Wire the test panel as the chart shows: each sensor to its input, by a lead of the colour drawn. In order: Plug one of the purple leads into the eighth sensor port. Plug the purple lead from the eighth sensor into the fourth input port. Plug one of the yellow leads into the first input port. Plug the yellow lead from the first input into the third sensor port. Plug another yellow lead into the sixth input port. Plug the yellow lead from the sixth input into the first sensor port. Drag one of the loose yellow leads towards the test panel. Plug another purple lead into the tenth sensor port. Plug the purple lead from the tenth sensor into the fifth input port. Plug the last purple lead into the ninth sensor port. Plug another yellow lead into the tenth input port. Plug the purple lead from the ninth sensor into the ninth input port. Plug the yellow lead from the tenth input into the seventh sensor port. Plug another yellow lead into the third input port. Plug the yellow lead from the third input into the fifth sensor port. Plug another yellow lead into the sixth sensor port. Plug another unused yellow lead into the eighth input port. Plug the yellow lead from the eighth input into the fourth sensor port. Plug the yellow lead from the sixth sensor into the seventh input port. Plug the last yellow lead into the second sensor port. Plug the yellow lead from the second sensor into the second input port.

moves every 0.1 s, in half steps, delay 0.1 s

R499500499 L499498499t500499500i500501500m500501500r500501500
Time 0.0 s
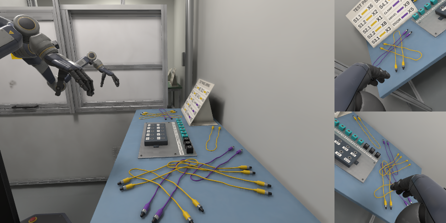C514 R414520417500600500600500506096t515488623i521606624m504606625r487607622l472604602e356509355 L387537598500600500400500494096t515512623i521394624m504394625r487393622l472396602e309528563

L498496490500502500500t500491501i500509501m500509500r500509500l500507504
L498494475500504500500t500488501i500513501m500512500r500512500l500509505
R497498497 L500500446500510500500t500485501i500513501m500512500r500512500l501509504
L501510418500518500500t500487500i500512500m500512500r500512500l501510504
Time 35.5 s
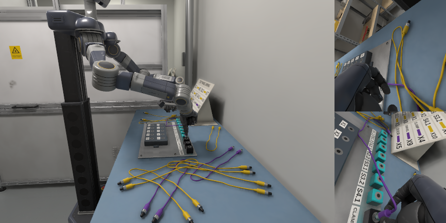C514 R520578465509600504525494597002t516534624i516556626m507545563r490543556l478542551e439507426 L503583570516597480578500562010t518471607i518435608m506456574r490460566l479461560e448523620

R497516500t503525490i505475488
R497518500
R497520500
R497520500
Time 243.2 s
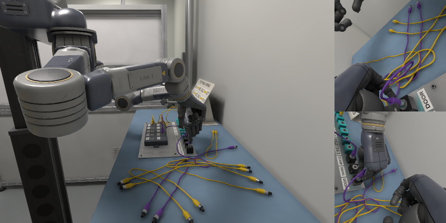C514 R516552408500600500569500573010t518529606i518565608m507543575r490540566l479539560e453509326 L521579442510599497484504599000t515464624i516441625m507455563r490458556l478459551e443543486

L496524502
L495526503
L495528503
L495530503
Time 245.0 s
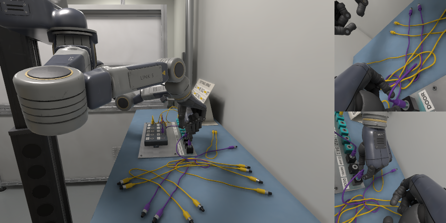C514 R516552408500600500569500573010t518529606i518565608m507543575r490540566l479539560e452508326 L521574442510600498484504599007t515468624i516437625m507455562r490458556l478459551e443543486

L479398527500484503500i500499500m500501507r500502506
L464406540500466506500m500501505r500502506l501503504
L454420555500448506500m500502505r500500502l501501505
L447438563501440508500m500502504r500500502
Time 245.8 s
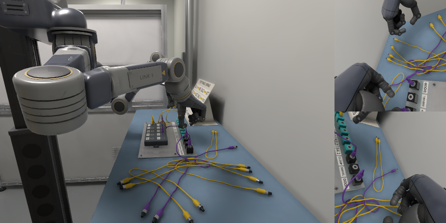C514 R516552408500600500569500573010t518529606i518565608m507543575r490540566l479539560e452508326 L504543463503600500427502568008t515470624i516436626m507458572r490460564l479461559e436549489

L456488552499474504500
L467494540500486503500m499499501
L477496525m499499501
L488498513
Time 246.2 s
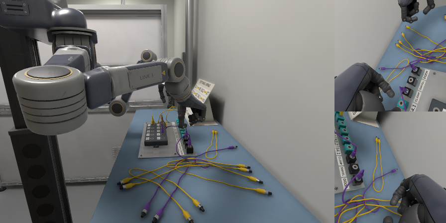C514 R516552408500600500569500573010t518529606i518565608m507543575r490540566l479539560e452508326 L496541474501600499416501554009t515470624i516436626m506457573r490460566l479461560e432552491

hold
Li499500500
hold
R500500503
R508502509499498499500
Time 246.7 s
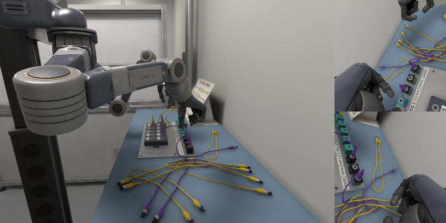C514 R516552408500600500569500573010t518529606i518565608m507543575r490540566l479539560e452508326 L495541474500600500416500555009t515470624i515436626m506457574r490460566l479461560e432552491

R520506520497496497500
R542512537494488492500
R563518553491480486500
R573522565488472484500e591496551
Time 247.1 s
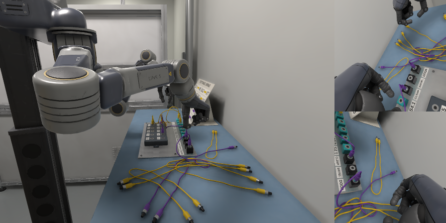C514 R522554412503600498565500576010t518529606i518565608m507543575r490540566l479539560e460509329 L495541474500600500416500555009t515470624i515436626m506457574r490460566l479461560e432552491

R578526569486470480500e588492557
R578528569487468478500
R576528568489468477500
R578530566490468475500
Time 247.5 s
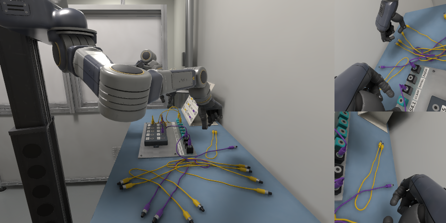C514 R540560426517598490547501588010t518529606i518565608m507543575r490540566l479539560e479508341 L495541475500600500416500555009t515470624i515436626m506457574r490460566l479461560e432552491

R579534565491468474500e552512570
R579540565494468473500e546516572
R578542563496470475500e539522577
R572542558497474479500
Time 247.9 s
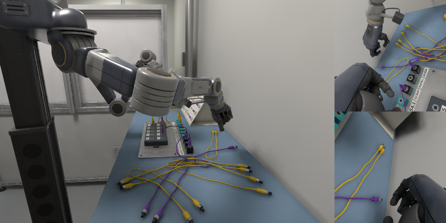C514 R556566439534593490527501596010t518529606i518565608m507543575r490540566l479539560e491511357 L495541474500600500416500555009t515470624i515436626m506457574r490460566l479461560e432552491

R561544552499478483500
R548544540501486487500
R534540528499494492500
R519532514
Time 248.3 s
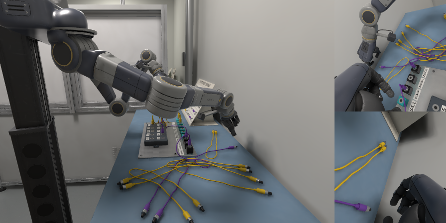C514 R573577452548587496508500600010t518529606i518565608m507543575r490540566l479539560e496517373 L495541475500600500416500555009t515470624i515436626m506457574r490460566l479461560e432552491

R506522505
R499510501
hold
R497498500
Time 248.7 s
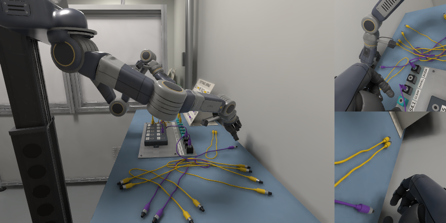C514 R576583454550587496508500600010t518529606i518565608m507543575r490540566l479539560e496520378 L495541474500600500416500555009t515470624i515436626m506457574r490460566l479461560e432552491

hold
R497500500t500498500i500502500
R496510499
R494520498500502500500
R496532499
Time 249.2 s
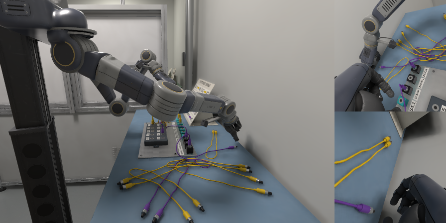C514 R576583454550587496508500600011t518528606i518566608m507543575r490540566l479539560e496521379 L495541475500600500416500555009t515470624i515436626m506457574r490460566l479461560e432552491

R496540502e496518520
R496540502e496516520
R497534500e494516519
R497522500e494514516
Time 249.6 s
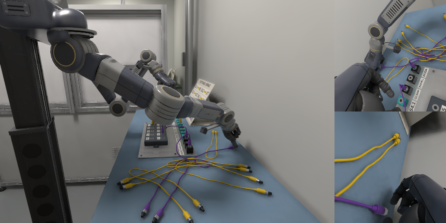C514 R576592454550587496509500600013t518527606i518567608m507543575r490540566l479539560e495525382 L495541475500600500416500555009t515470624i515436626m506457574r490460566l479461560e432552491

R497514500e494510513
R497506500e498504509
Re499502507
R496504499500500500500
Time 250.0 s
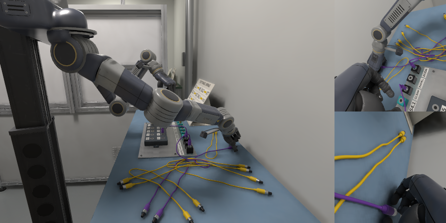C514 R576596454550586496509500600013t518527606i518566607m507543575r490540566l479539560e494527384 L495541474500600500416500555009t515470624i515436626m506457574r490460566l479461560e432552491

R497506500i499501501
R496506499
R496506499 Li501500500
Rt500504501i500497501
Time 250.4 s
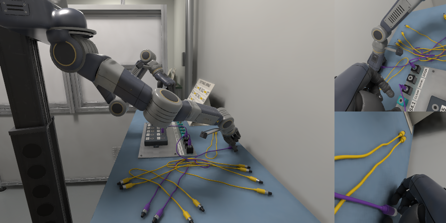C514 R576596454550586496509500600012t517527606i517566607m507543575r490540566l479539560e493527384 L495541474500600500416500555009t515470624i515436626m506457574r490460566l479461560e432552491

Ri500496501 Li499500500
Rt500504501 Li499500500
Ri500496500
Rt501502500i501496501
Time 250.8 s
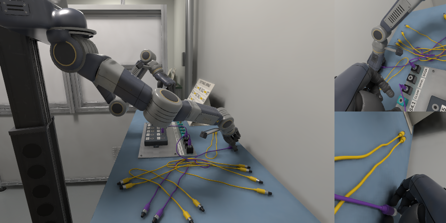C514 R576596454550586496509499600007t517531606i518563607m507543575r490540566l479539560e493527384 L495541475500600500416500555009t515470624i515436626m506457574r490460566l479461560e432552491

Rt501502500i501496501
Rt501503500i501496501
Rt501499500i500499500
Rt500502498i500497498m500500498r500500498l500500498
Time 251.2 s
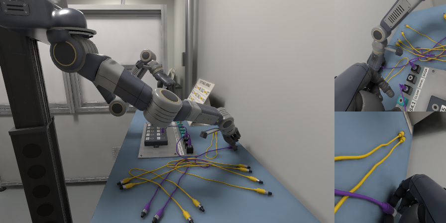C514 R576596454550586496509499600004t517533606i519560607m507543575r490540566l479539560e493527384 L495541475500600500416500555009t515470624i515436626m506457574r490460566l479461560e432552491

Rt501505497i501495497m500500497r500500497l501500497
Ri501494498m500500497r500500497
Rt501506498i501494498m500500497r500500497l501501497
Rm500500497r500500497
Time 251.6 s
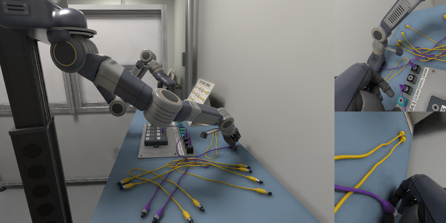C514 R576596454550586496509499600002t518534605i518560606m507543571r490540563l479539557e493527384 L495541475500600500416500555009t515470624i515436626m506457574r490460566l479461560e432552491

Ri501493498m500500497r500500497l500500498
Rm500500497r500500497l500500498
R494500498m500500497l500500498
R494492498m500500497r500501497l500501498
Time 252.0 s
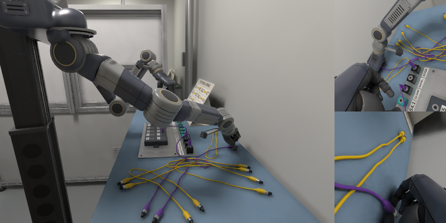C514 R576596454550586496509499600002t518535605i518559607m507544568r490540559l479540554e493527384 L495541475500600500416500555009t515470624i515436626m506457574r490460566l479461560e432552491

R497478497
R499466499t500505499m500500497l500501499
R497460500t500502500i501496498m500501498r499501499l500501499
R496462502t499501500r499502500e509478490
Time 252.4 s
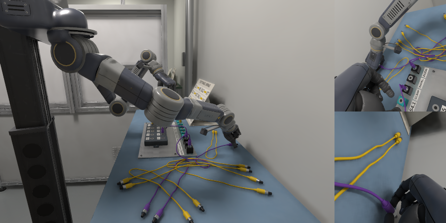C514 R576593454550587496509500600002t518535605i518559607m507544565r491541557l479541552e494526382 L495541474500600500416500555009t515470624i515436626m506457574r490460566l479461560e432552491

R496478502m500501501e507484495
Rl500500501
R497498500
hold
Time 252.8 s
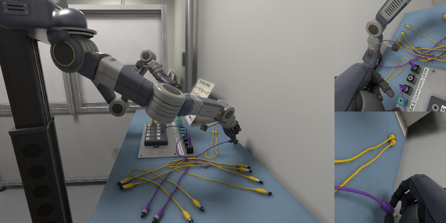C514 R576588454550587496509500600003t517534606i519559607m507545564r490542557l478541552e495523380 L495541474500600500416500555009t515470624i515436626m506457574r490460566l479461560e432552491

hold
hold
R496496502
hold
hold
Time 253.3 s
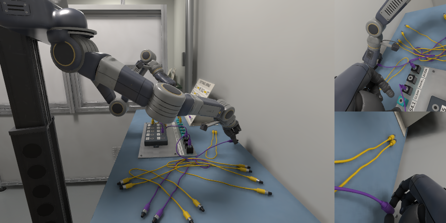C514 R576588454550587496509500600003t517534606i519559607m507545565r490543557l478541552e495522379 L495541474500600500416500555009t515470624i515436626m506457574r490460566l479461560e432552491

hold
hold
hold
hold
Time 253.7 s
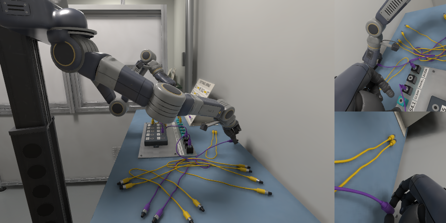C514 R576588454550587496509500600003t517534606i519559607m507545565r490543557l478541552e495522379 L495541474500600500416500555009t515470624i515436626m506457574r490460566l479461560e432552491

R496498502
R496494502t501504499i501495498 L497498500t500502500i500498500
R496484502t501505498i501494497 L499492499
R492468501501500501500m500500499r500500499l501500499 L501484499501502499500
R482450505506504511500t500506498i501494497 L510480495505504494500
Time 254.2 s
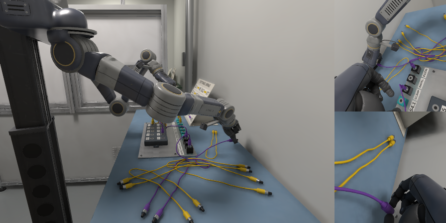C514 R576586454550587496509500600003t518534606i519558608m507545565r490543557l478541552e495522379 L495540474500600500416500555012t515472624i515434626m506456574r490460566l479461560e432551491

R472440507513508525500l500500499 L518480492509508490500
R464440511521512540500m500500499r500501499e506478490 L525482490515514484500
R458448511529516549500t501507497i501493496e504488493 L530484487517518478500
R458456511534518552500t501508497i501491495e495504493 L532490485520520475500
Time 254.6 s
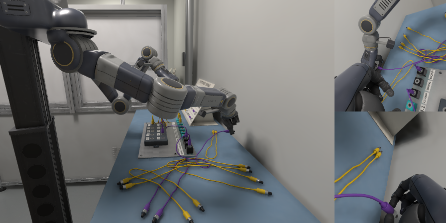C514 R570575456534594502515492599003t517534606i519559608m507545563r490543556l478541551e496517375 L500536473508599507420502560012t515472624i515434626m506456574r490460566l479461560e436549491

R457464510537518552500t501509496i501490494e488518492 L532494485520522472500
R455468508540518549500t501511495i502489493e482528487 L533498487518522471500
R451472510542518546500t502512494i503488492e475538483 L533502487517520469500
R448478510545518545500t502513494i503487492e465550482 L530506487514520469500
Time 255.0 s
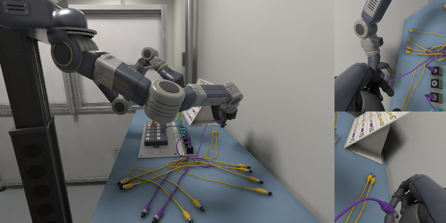C514 R560567459498596527534475590002t517535606i518558608m507545563r490543556l478541551e494521372 L509535470530594518432508573012t515472624i515434626m506456574r490460566l479461560e435549492

R444480512548518542500e455560484 L532510488512520471500
R441482512546518538500t502510495e445566486 L531514490511516472500
R439486515545516534500t502506498i502491495e437568490 L528516493510514477500
R436488515540512527500t501505499i501493496r500500499 L525522493506512484500
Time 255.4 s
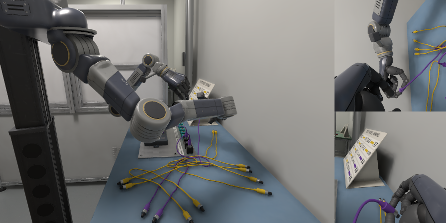C514 R547562462476576560557460572001t517535605i518558608m507545563r490543556l478541551e483533367 L518536467552583521445513583012t515472624i515434626m506456574r490460566l479461560e430553493

R437490517531510519500t501504499 L521524494502508489500
R443492516519506512500t501505498 L517522496501504493500
R449494516510502506500 L510520498
R461496511 L504516498
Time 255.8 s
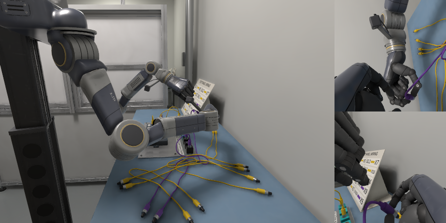C514 R534559466471555578568455557003t517534606i518558608m507545563r490543556l478541551e469546366 L523541465560577520452515587012t515472624i515434626m506456574r490460566l479461560e427555494

R475498507 L500510500
R486498507
R495498503 L497500500
hold
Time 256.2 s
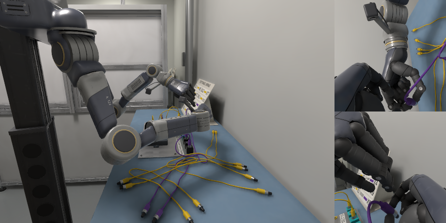C514 R528558468471553579569454556003t517534606i518558608m507545563r490543556l478541551e465548366 L524544465561577520452515587012t515472624i515434626m506456574r490460566l479461560e426555494

hold
hold
hold
R497500500
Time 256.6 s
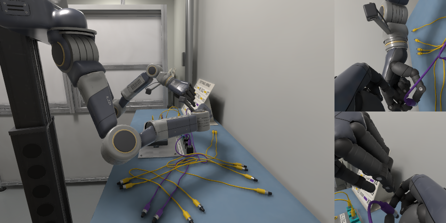C514 R528558468471553579569454556003t517534606i518558608m507545563r490543556l478541551e465548366 L524544465561577520452515587012t515472624i515434626m506456574r490460566l479461560e426555494

R497502500
hold
hold
hold
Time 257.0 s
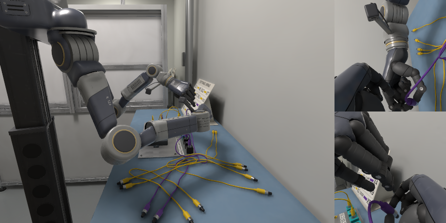C514 R529559468471554579569454556003t517534606i518558608m507545563r490543556l478541551e465548366 L524544465561577520452515587012t515472624i515434626m506456574r490460566l479461560e426555494

hold
hold
hold
hold
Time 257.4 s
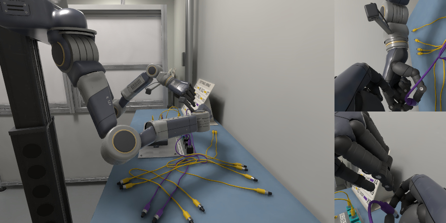C514 R528559468471553579569454556003t517534606i518558608m507545563r490543556l478541551e465548366 L524544465561577520452515587012t515472624i515434626m506456574r490460566l479461560e426555494

hold
L498510506493506493500
L498522511487510491500
L501528508490508494500
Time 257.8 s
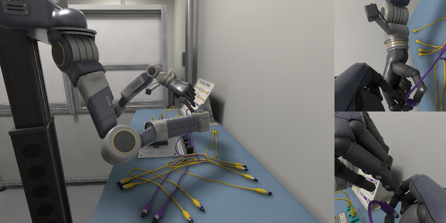C514 R529559468471553579569454556003t517534606i518558608m507545563r490543556l478541551e465548366 L524545465562576517454517587012t515472624i515434626m506456574r490460566l479461560e424556494

L504528501
L504526498
L503522497
L500514497
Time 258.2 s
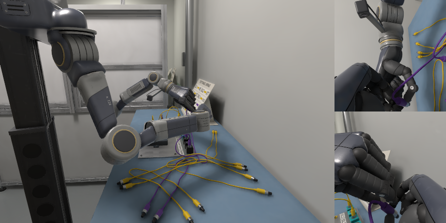C514 R528559468471554579569454556003t517534606i518558608m507545563r490543556l478541551e465548366 L526551466565575512458523588012t515472624i515434626m506456574r490460566l479461560e420558495

L499506499
hold
L499500501
hold
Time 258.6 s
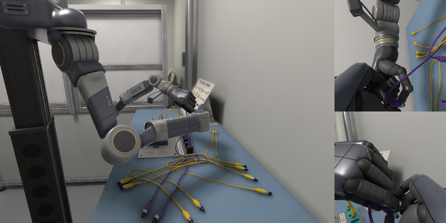C514 R528559468471554579569454556003t517534606i518558608m507545563r490543556l478541551e465548366 L526553465565575512458522588012t515472624i515434626m506456574r490460566l479461560e419558495

hold
hold
hold
hold
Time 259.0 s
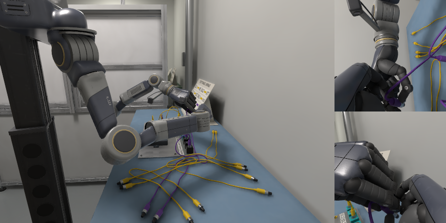C514 R528559468471554579569454556003t517534606i518558608m507545563r490543556l478541551e465548366 L526554465565575512458522588012t515472624i515434626m506456574r490460566l479461560e419558495

hold
Lt500499500i500502500
Lt500495500i500506500
L496498499500498497500
Lt500496500i500506500
Lt500496500i501506500
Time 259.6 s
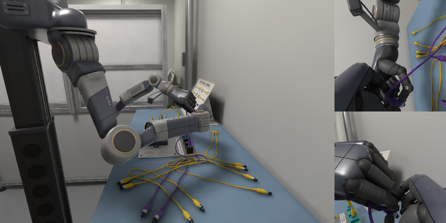C514 R529559468471554579569454556003t517534606i518558608m507545563r490543556l478541551e465548366 L526553465565575512458523588006t515469624i515439626m506456574r490460566l479461560e419558494

Lt500496500i501506500
Lt500496499i501506498
Lt501487495i502515494m500500498r500499498l500500498
Lt502477491i504523489m501500497r500500497l501500497
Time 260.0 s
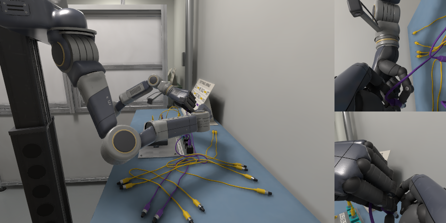C514 R528559468471554579569454556003t517534606i518558608m507545563r490543556l478541551e465548366 L526553465566574512457523588003t515467625i516442626m506456574r490460566l479461560e419558494

Lt503475490i505524489r500500497
Lt503475490i505525488m500500497r500500497l501499497
Lm500500497r500500497
Lm500500497r500500497l500500498
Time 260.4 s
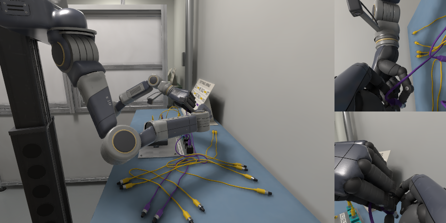C514 R528559468471553579569454556003t517534606i518558608m507545563r490543556l478541551e465548366 L526553465566574512457523588001t515466624i516444625m507456571r490460562l479461556e419558494

Lm500500497r500500497l500500498
hold
L496498502m500500497r500499498l500499498
hold
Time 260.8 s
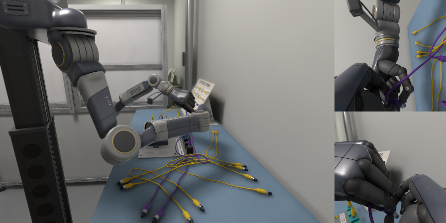C514 R528559468471553579569454556003t517534606i518558608m507545563r490543556l478541551e465548366 L526553465566574512457523588001t515466624i516444625m506456567r490460559l479460554e419558494

Lm500500497r499499498l500499498
Rt502506498
hold
Lm500499499r500498499l500499499
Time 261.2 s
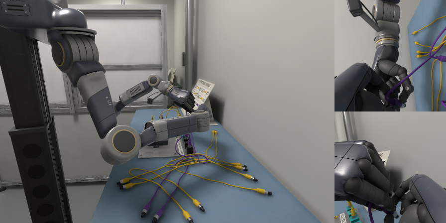C514 R528559468471553579569454556003t517534607i518558608m507545563r490543556l478541551e465548366 L526553465566574512457523588001t515466624i516444625m507456564r490459557l478459551e419558494

hold
hold
hold
hold
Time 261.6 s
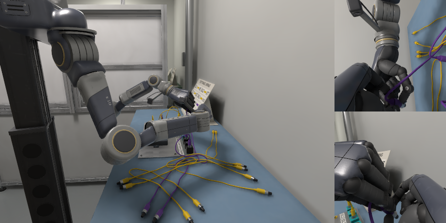C514 R528559468471553579569454556003t517533607i518558608m507545563r490543556l478541551e465548366 L526553465566574512457523588002t515466624i516444625m507455563r490457556l478458551e419558494

hold
hold
hold
hold
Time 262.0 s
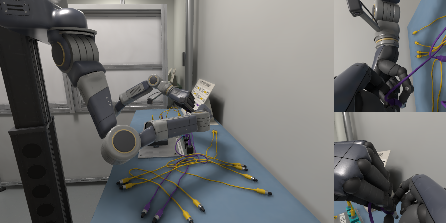C514 R528559468471554579569454556003t518533607i518558608m507545563r490543556l478541551e465548366 L526553465566574512458523588002t515466624i516444625m507455563r490457556l478458551e419558494

hold
hold
Lt505475490i505524489
hold
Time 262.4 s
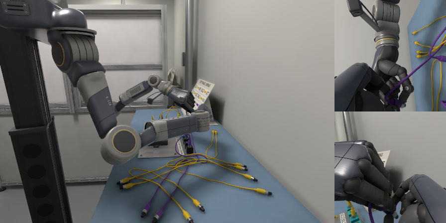C514 R528559468471554579569454556003t518533607i518558608m507545563r490543556l478541551e465548366 L526553465566574512457523588002t515466624i516444625m507455563r490457556l478458551e419558494

hold
hold
hold
hold
